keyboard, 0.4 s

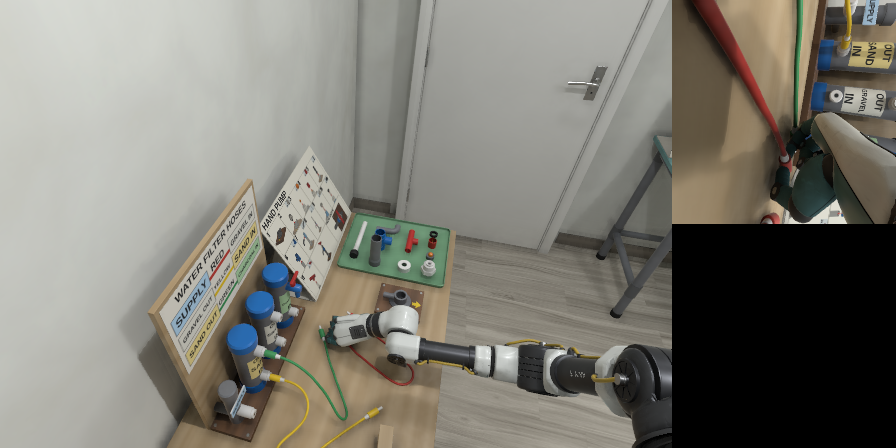R -1 999 673, -36 63 68, -88 0 -47, 2, tips 18 35 105, 18 60 108, 6 43 66, -10 40 59, -21 40 54. Base. Camera 1001, 0 67 74, 100 1 0

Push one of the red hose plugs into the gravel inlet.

> a3 r20 s3 q2 x2 middle 0 0 -2 ring 0 1 -1 little -1 1 -2
